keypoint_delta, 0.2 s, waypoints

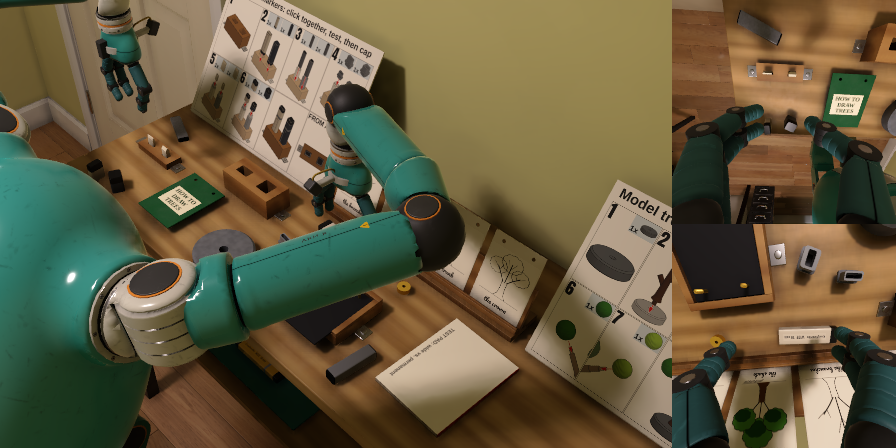R 26 899 966, 0 100 -2, -65 2 76, 109, tips 0 -63 146, 12 62 147, -12 62 147. L -374 818 1223, 1 100 0, 69 -1 -72, 45, tips 0 32 145, 12 -30 146, -12 -30 146. Base. Camera 980, 0 68 73, 100 -1 0

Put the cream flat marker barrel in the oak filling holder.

R493519526500501502501499504t500500500i500500500m500500500 L500500500503500497497500503t500500500i500500500m500500500 B500500500
